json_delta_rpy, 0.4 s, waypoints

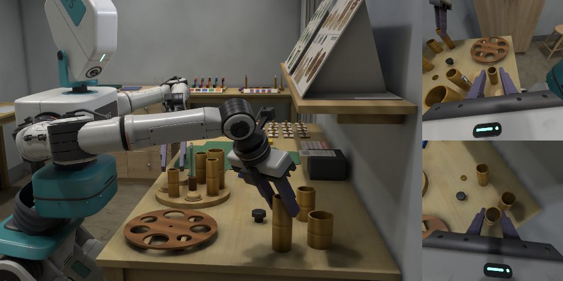R 638 -331 96, 37 44 -82, 76 -64 0, 42. L 344 -54 101, 9 -81 -58, -99 -11 0, 39. Base. Camera 579 -1248 458, -10 97 -23, 99 10 -2

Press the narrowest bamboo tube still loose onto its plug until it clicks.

{"right": {"position": {"x": -0.9, "y": 0.9, "z": 4.3}, "grip": 0.25}, "left": {"position": {"x": 17.2, "y": -17.7, "z": 47.6}, "rotation": {"roll": 0.5, "pitch": -0.1, "yaw": 9.6}}}
